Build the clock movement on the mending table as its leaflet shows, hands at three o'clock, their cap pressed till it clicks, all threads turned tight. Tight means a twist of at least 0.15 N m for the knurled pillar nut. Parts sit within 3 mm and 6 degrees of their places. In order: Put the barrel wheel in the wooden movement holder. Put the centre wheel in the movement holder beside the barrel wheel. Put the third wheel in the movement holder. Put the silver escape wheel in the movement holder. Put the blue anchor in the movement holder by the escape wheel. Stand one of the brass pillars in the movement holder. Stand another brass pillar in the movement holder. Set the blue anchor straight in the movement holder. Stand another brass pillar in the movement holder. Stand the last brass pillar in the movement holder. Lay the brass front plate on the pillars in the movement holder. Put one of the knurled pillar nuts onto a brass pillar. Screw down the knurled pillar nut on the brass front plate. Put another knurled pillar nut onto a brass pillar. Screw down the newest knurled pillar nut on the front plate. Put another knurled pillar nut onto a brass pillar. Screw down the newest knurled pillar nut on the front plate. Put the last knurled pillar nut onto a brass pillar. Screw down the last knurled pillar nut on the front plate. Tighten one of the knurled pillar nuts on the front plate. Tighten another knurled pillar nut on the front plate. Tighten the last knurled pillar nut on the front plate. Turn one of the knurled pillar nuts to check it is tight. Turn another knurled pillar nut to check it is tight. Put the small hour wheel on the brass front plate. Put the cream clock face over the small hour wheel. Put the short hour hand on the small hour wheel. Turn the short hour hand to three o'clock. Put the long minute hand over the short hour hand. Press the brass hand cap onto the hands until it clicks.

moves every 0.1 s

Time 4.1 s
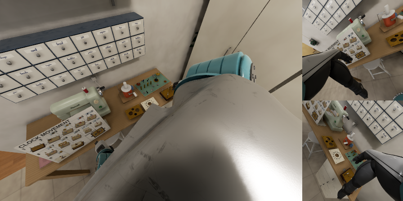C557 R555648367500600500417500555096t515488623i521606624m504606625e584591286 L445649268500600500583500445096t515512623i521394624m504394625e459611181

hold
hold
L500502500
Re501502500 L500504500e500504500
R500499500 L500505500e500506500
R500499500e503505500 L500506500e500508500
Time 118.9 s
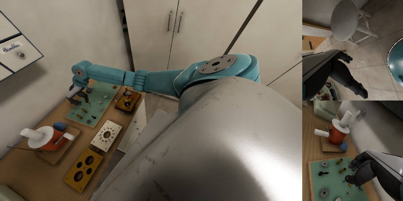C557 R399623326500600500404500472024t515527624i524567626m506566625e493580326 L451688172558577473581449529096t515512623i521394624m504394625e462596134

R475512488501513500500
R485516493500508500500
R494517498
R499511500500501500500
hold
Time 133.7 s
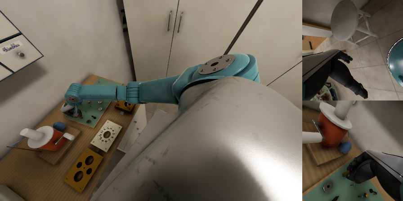C557 R391637313500600501400500499005t515535624i524556626m507555625e487584313 L451687172558577473581449529096t515512623i521394624m504394625e462596134

R500487500
R501473500500499500500
R505460503500498500500
R512456506500496500500t501511497i498493497m499496498
R522459511500491500500t501512497i498492497
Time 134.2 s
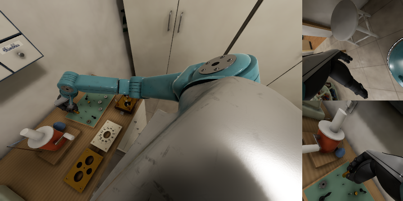C557 R394620315499600501400500495005t515534624i524556626m506554625e489582319 L451687172558577473581449529096t515512623i521394624m504394625e462596134

R533468516499487500500t501513496m499495497
R541480521499484500500t502513496
R545490523499483500500i498492497
R547496524499482500500m500495498
R547497524499482500500
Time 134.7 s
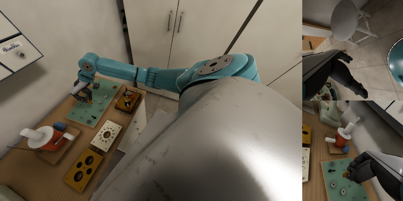C557 R416612326499600500406499466005t515535624i524556626m506554625e506582333 L451687172558577473581449529096t515512623i521394624m504394625e462596134

R547497524499482500500
R547497524499482500500
R547497524499482500500
R547498524500481500500
R547498524500481500500
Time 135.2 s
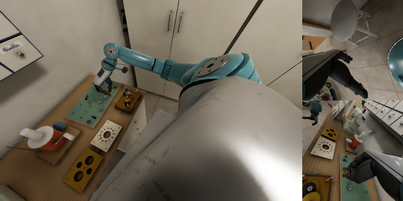C557 R441611339498600499422498437005t515535624i524556626m506554625e524578342 L451687172558577473581449529096t515512623i521394624m504394625e462596134

R547497525499482500500
R548497525499482500500
R547497524499482500500
R546498524499482500500
R544499523499483500500
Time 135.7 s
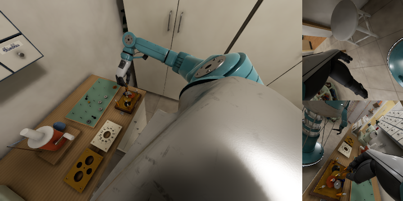C557 R465609351497600497447496415005t515535624i524556626m506554625e538572346 L451687172558577473581449529096t515512623i521394624m504394625e462596134

R538504519500486500500
R530511515500489500500
R517515509i498491496m500496498
R506516503500497499500
R501511500
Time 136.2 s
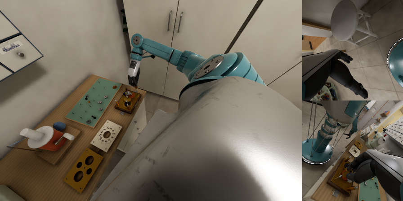C557 R476615357498600496459496409005t515535624i524555625m506554625e543571346 L451687172558577473581449529096t515512623i521394624m504394625e462596134

R500504500
hold
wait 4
R499501498501500499500
R499502497503500498500
R499502498
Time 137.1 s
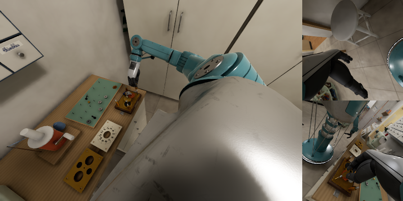C557 R476616356500600498459498409005t515535624i524555625m506554625e543571346 L451687172558577473581449529096t515512623i521394624m504394625e462596134

R500502499
R500502500
R500502500
R500503500
R500505500
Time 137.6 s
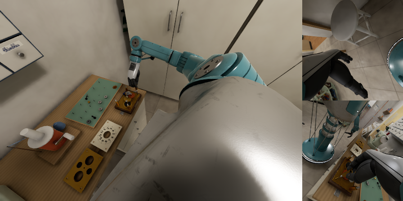C557 R476617356500600499459499409005t515535624i524555625m506554625e543572346 L451687172558577473581449529096t515512623i521394624m504394625e462596134

Rt503513496i498491497
hold
hold
R500510499
R500521500
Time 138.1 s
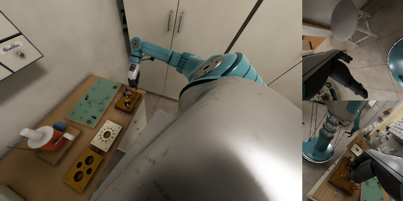C557 R476618356500600499459499409005t516535624i525555626m507554625e543572346 L451687172558577473581449529096t515512623i521394624m504394625e462596134

R500527500
R500527500
R500524500i497490496m500497499
R500519500
R500510500
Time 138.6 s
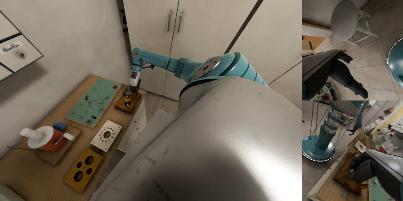C557 R476631356500600499459499409005t516535624i524555626m507555625e541577343 L451687172558577473581449529096t515512623i521394624m504394625e462596134

hold
hold
R500500500t502510497i498492497m499497499
Rt501503499i499497499m500499500
Rt500499500i500501500m500501500
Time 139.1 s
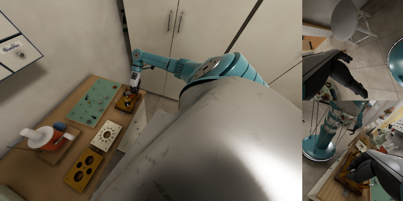C557 R476633356500600499459499409005t516534624i524556626m506555625e541577343 L451687172558577473581449529096t515512623i521394624m504394625e462596134

Rt500499500i500501500m500502500
Rt500499500i500502500m500503500
Rt500498500i500502500m500503500
Rt500494500i500507500m500507500
Rt500494500i500508500m500508500
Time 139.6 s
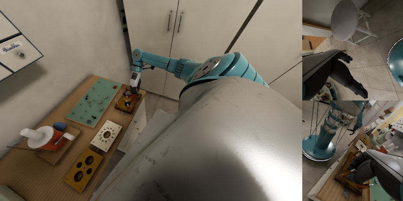C557 R476633356500600499459499409013t515531625i524559626m507559625e541577343 L451687172558577473581449529096t515512623i521394624m504394625e462596134

Rt500497500i499506500m500506500
hold
R500499500t500501500
R500491500
R500481500i500499500
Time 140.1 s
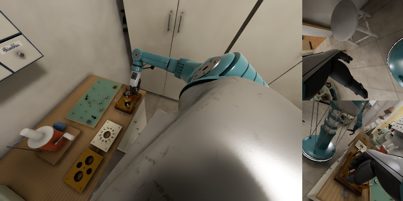C557 R476632356500600499459499409022t515528625i523565626m507565625e541577343 L451687172558577473581449529096t515512623i521394624m504394625e462596134

R500472500e506487507
R500468500
R500470500
R500476500
R500487500
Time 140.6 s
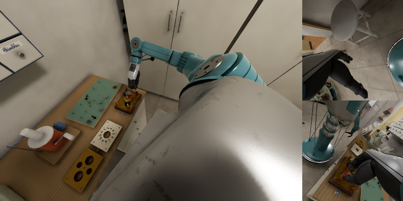C557 R476617356500600499459499409021t515528625i524564626m507565625e543571346 L451687172558577473581449529096t515512623i521394624m504394625e462596134

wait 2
R500500500
Ri500501500
Rt500496501i500506501m499496497
Rt499484502i498520502m499485485
Rt500470501i498532500m499479468
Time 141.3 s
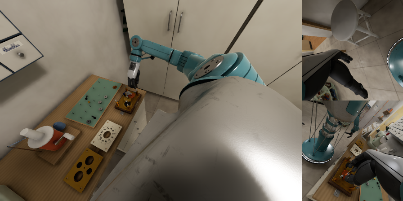C557 R476616356500600499459499409026t515524626i523572627m506559621e543571347 L451687172558577473581449529096t515512623i521394624m504394625e462596134

Rt500468499i494532498m500483457
Rt501473496i495523496
Ri494511497m501500481
Rt500493498
Rm500501496
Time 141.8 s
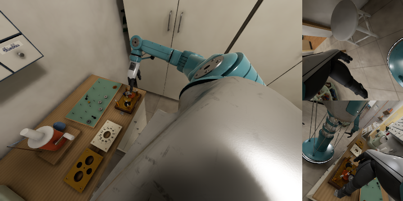C557 R476616356500600499459499409071t516488623i516606624m506543576e543571347 L451687172558577473581449529096t515512623i521394624m504394625e462596134

R500498499t499507501i499498501
R498490496t500513502i500492502m500500499
R495483490t500512501i500489502
R488488478t500512500i500488501
R481498465t500510500i500489500
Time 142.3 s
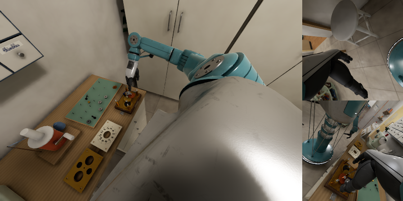C557 R474612353500600499459499409054t515500625i515596626m506544574e543570347 L451687172558577473581449529096t515512623i521394624m504394625e462596134

R477505456t500511500i500490500
R475507453t500513500i500490500
R475508452t500512500i500490500
R475508452i500490500
R475508453t500500499i500499500
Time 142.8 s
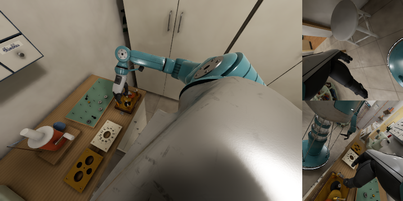C557 R461615327500600499459500409027t515518625i515578626m506544574e536578343 L451687172558577473581449529096t515512623i521394624m504394625e462596134

R475508453t500505499i500494499m500500498
R475508453t500501500i500496500m501500500
R475508452i500494499m501500500
R475508452500500500500t501506499i501491498m500500498
R475508452t500501500i499500500m499500501
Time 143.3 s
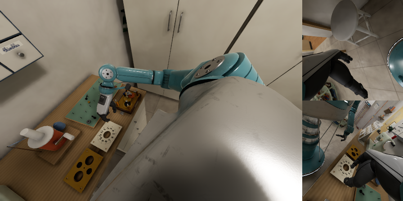C557 R448619301500600500459500409021t515521624i516571625m507544573e522586335 L451687172558577473581449529096t515512623i521394624m504394625e462596134

R475507453t500499500i500502501
R475508453m500500502
R475508453
R475508452
R475507452
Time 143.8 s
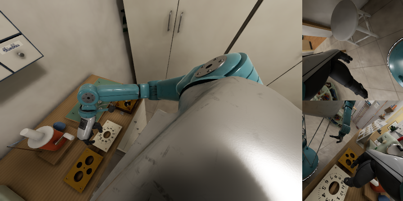C557 R435623276501600500459500409023t515520624i516573626m506544574e506592322 L451687172558577473581449529096t515512623i521394624m504394625e462596134

R475508452
R475508453
R475508454
R479512460
R484518468
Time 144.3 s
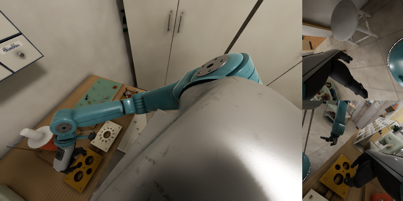C557 R422628252501600500459500409023t515520624i516573626m506544574e491592306 L451687172558577473581449529096t515512623i521394624m504394625e462596134

R491520481
R496518493
R499511499
R500504500
hold
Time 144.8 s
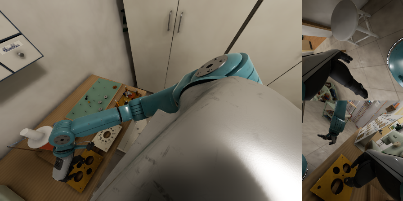C557 R419636247500600499459500409023t515520624i516573626m506544574e490593301 L451687172558577473581449529096t515512623i521394624m504394625e462596134

hold
hold
hold
R500500500501500500500
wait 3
R501506501
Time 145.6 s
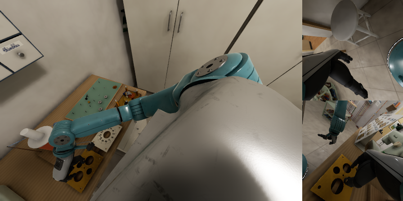C557 R419636247500600500459500409023t515520624i516573626m506544574e490593301 L451687172558577473581449529096t515512623i521394624m504394625e462596134

R502513502
R502517502
R502516501500499500500
R501515500
R500512500
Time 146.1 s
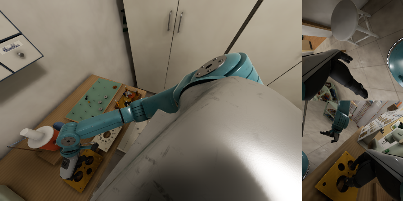C557 R420643247500600500460500408023t515520624i516573626m506544574e491595300 L451687172558577473581449529096t515512623i521394624m504394625e462596134

R500507500
hold
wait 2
Rt500506500i500494500
hold
Ri500494499
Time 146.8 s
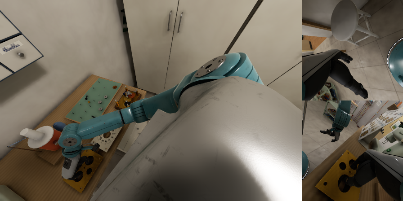C557 R420645247500600500460500408019t515522624i516570626m506544574e492595299 L451687172558577473581449529096t515512623i521394624m504394625e462596134

Rt500504500i500494499
Rt500504500i500499500
hold
Rt500501499i500497499
Rt501507498i501490497m500500498
Rt501512497i502484496m500500497
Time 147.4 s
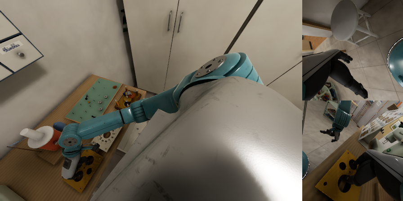C557 R420645247500600500460500408012t515528624i515567625m506544573e492595299 L451687172558577473581449529096t515512623i521394624m504394625e462596134

Rt501514496i502484495m500500497
Ri502485496m500500497
Rt501514496m500500497
Rm500500497
Rm500500497
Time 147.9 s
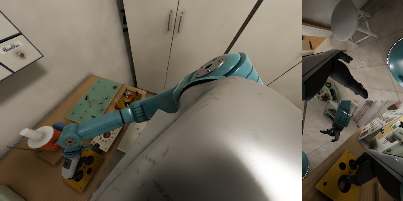C557 R420645247500600500460500408011t515528624i516566625m507544569e492595299 L451687172558577473581449529096t515512623i521394624m504394625e462596134

hold
R500495501m500500497
R501486501
R502479505m500500497
R505478512t501512497i502488496m500500497
